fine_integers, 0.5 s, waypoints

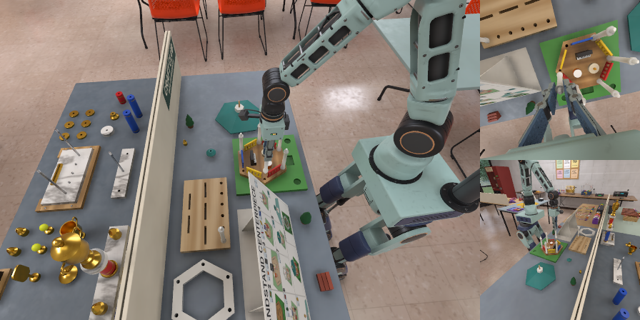R 388 -135 964, 1 0 -100, -6 -100 0, 17. Base. Camera 539 366 1659, -6 -57 -82, -99 14 -2
38829,-13543,96429,-31385,977,-97,1676,0,0,0

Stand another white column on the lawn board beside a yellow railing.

38933,-13446,93788,-31475,987,9,720,-4,-3,-1
